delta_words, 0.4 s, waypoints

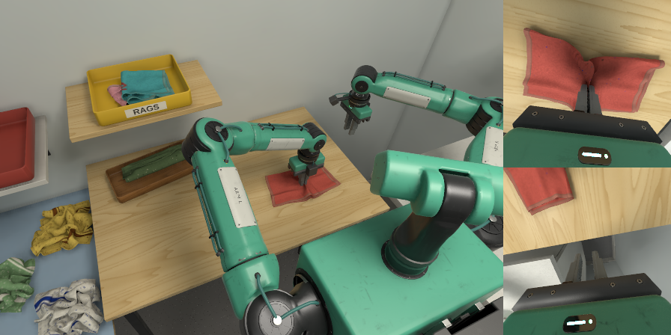R 361 801 911, 0 100 1, -38 -1 92, 21. L 185 895 741, 0 100 -1, 92 1 39, 2. Base. Camera 921, 0 74 67, 100 -1 0

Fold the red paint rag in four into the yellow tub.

R right 0 L up 21 away 1 close 2 B500500500
